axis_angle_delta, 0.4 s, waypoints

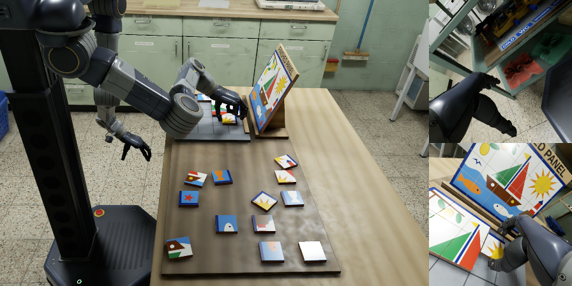R 507 86 869, 17 0 -98, 98 0 17, 63, tips 16 7 124, 24 86 126, 7 86 126, -10 41 59, -22 40 54. L 104 290 506, 0 0 -100, -100 0 0, 96, tips 15 12 123, 21 -106 124, 4 -106 125, -13 -107 122, -28 -104 102. Base. Camera 363 -1002 1541, 7 81 -59, 100 -5 5

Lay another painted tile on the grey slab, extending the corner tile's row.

right position: 2.3 0.2 0.1; rotation: -0.01 -1.00 0.06 1.4; gripper: 6.4; thumb: -0.1 0.0 0.0; index: 0.0 0.0 0.0; middle: 0.0 0.1 0.0; ring: 0.0 -0.1 0.7; little: 0.1 -0.1 0.5
left position: 0.0 0.0 0.0
base: 0.0 0.0 0.0
